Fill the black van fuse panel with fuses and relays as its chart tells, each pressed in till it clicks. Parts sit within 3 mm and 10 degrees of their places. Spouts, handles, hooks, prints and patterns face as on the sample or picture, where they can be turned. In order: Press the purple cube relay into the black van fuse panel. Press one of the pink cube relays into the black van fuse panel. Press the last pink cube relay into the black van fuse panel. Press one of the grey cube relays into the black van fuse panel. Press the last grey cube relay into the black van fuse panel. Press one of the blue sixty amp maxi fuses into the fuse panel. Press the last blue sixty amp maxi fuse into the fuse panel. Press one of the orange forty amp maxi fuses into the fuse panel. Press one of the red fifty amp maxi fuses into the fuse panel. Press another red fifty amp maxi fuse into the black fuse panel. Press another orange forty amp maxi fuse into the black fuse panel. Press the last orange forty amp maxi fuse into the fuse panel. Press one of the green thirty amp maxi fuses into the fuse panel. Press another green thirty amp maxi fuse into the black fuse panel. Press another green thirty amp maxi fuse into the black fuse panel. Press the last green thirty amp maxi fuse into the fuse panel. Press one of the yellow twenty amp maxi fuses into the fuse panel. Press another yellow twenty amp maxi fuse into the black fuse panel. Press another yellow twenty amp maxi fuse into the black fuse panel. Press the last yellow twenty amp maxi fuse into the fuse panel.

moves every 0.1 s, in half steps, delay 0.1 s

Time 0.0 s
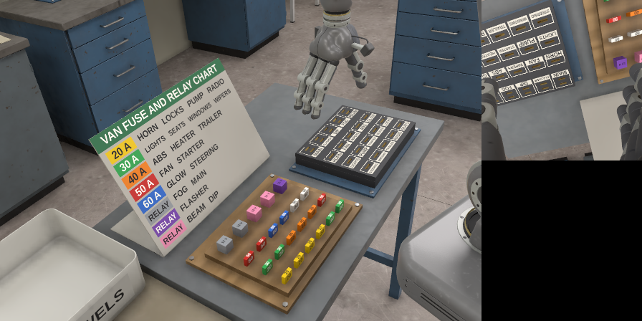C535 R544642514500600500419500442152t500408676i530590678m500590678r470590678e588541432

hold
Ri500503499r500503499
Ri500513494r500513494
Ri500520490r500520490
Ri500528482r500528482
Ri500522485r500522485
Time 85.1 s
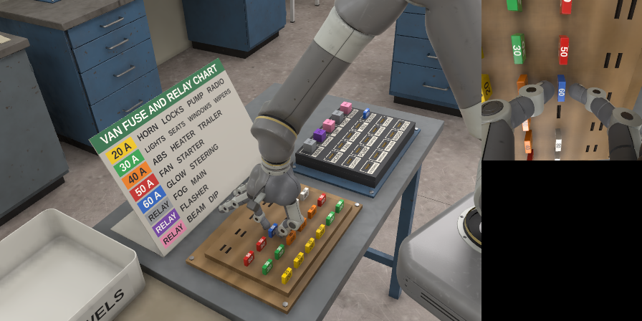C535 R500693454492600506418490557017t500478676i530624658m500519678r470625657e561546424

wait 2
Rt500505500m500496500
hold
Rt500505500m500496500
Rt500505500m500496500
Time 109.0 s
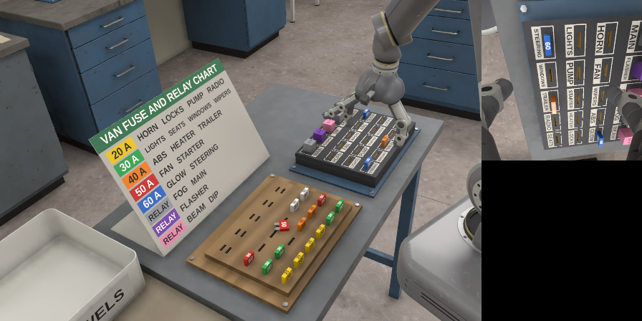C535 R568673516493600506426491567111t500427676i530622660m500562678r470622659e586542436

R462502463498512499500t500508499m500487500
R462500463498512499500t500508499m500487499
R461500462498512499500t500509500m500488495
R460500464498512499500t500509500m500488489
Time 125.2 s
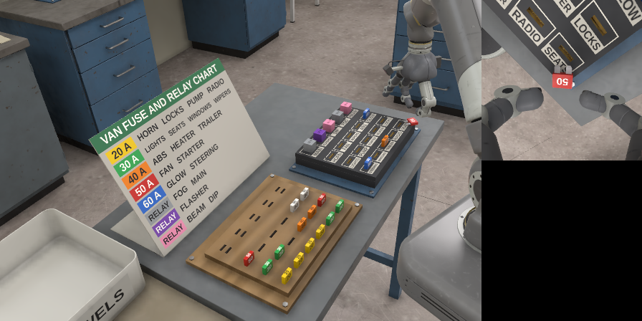C535 R608684556500599489481511598040t500467658i530624657m500531660r470624657e591569478

hold
hold
hold
hold
Rt500493508m500507507
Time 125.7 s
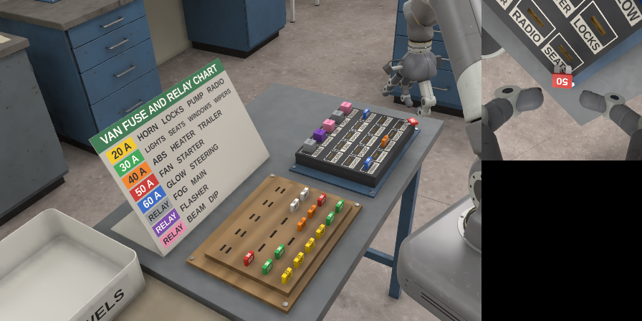C535 R608684556500599489481511598040t500467658i530624657m500531660r470624657e591569478

Rt500478517m500525516
Rt500456520m500546519
Rt500450512m500551511
Rt500460503
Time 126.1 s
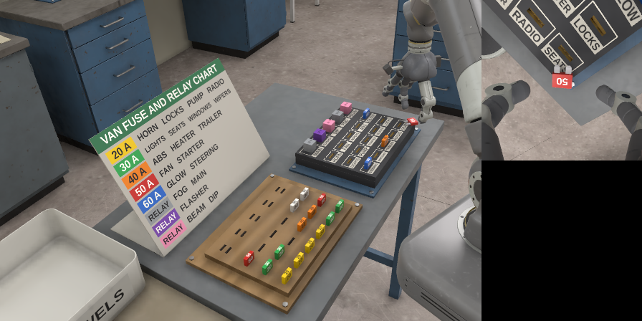C535 R608684556500599489481511598119t500431679i530624657m500573680r470624657e591569478

Rt500477497m500517498
hold
hold
R500500500501500503500t500503500m500497500
R502500501500500506500t500511500m500489500
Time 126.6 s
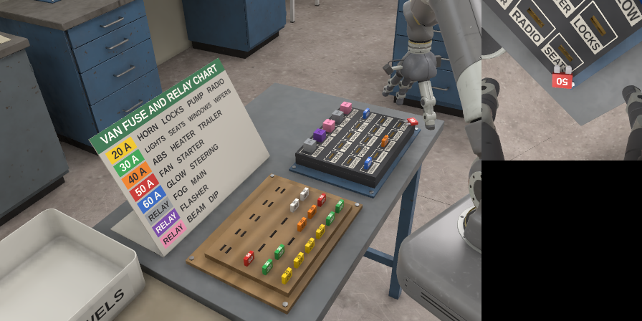C535 R608684556500599489481511598152t500409676i530624657m500590678r470624657e591569478

R503500499498502510500t500512500
R502502501499502515500t500510499m500490499
R504500501500500517500t500508499m500490499
R504500499500500517500t500507499m500490499
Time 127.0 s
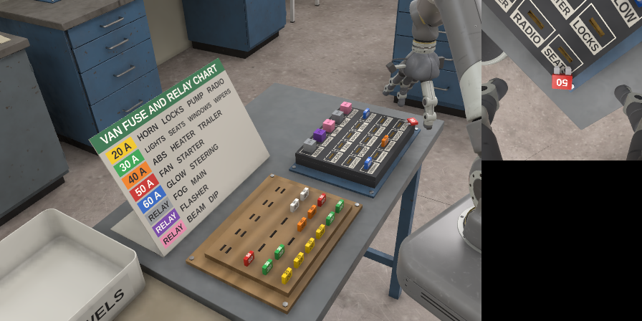C535 R609684556492599488481510598132t500421676i530624657m500577678r470624657e596569479

R504500499498502518500t500506500m500489500
R504502499498502518500t500506500m500488500
R506502500499502519500t500507500m500487500
R504502499499502519500t500508500m500488500
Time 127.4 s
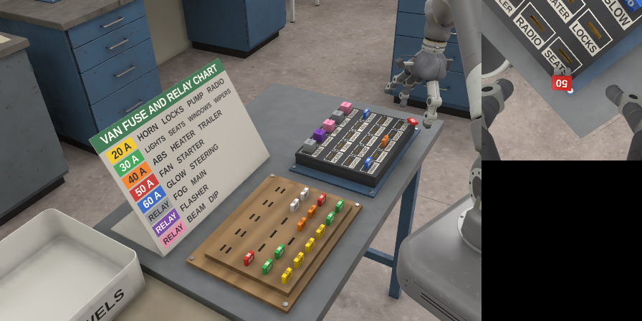C535 R609684556478597488481508598112t500428676i530624657m500563678r470624657e603571480

R504502499499502519500t500508500m500488500
R504502501499502519500t500508500m500488500
R506502500498502518500t500509500m500488500
R506502500498502518500t500509500m500488500
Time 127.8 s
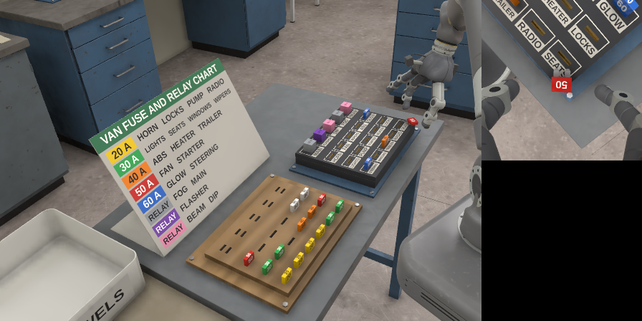C535 R610685556464593488481506598089t500436676i530624657m500549678r470624657e610573482

R506504500499502519500t500510500m500488500
R506502500499502519500t500510500m500488500
R507502498499502519500t500509500m500495500
R506504500499500519500t500511500m500495500
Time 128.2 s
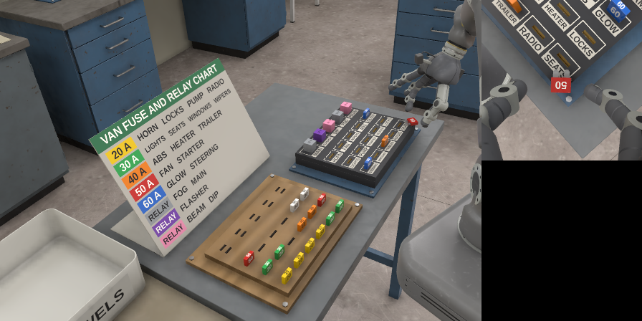C535 R611685556452587487482504598065t500447676i530624657m500535678r470624657e617577483

R506502500498502516500t500512500m500496500
R504502499498502516500t500512500
R503502499499502519500t500512500m500498500
R504504499499502519500t500504499i500499501m500493499r500499501
